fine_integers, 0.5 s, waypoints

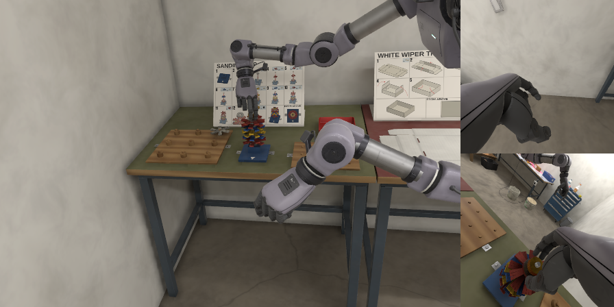R 580 -303 951, 1 0 -100, -24 97 0, 42, tips 15 18 124, 23 75 125, 5 75 125, -11 41 66, -27 38 59. L 421 295 960, 14 -33 -93, -85 -52 6, 36, tips 15 -11 124, 24 -82 126, 5 -43 74, -11 -40 66, -27 -38 59. Base. Camera 321 984 1494, 24 -85 -47, -97 -22 -10
57954,-30259,95115,-3841,31108,-48,4197,1522,1833,12417,2305,7541,12547,500,7518,12473,-1135,4054,6579,-2708,3776,5931,42118,29462,95995,25194,-14030,4197,3628,1498,-1129,12420,2364,-8168,12568,500,-4344,7377,-1128,-3979,6589,-2713,-3798,5925,0,0,0

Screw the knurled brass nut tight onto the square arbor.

57884,-30218,95291,-5067,30982,-71,4219,1496,1790,12423,2313,7516,12497,500,7513,12476,-1152,4052,6589,-2735,3770,5939,42106,29464,96001,25178,-14029,4196,3647,1470,-1074,12422,2339,-8214,12568,500,-4409,7318,-1130,-3979,6599,-2740,-3792,5934,5,-4,0
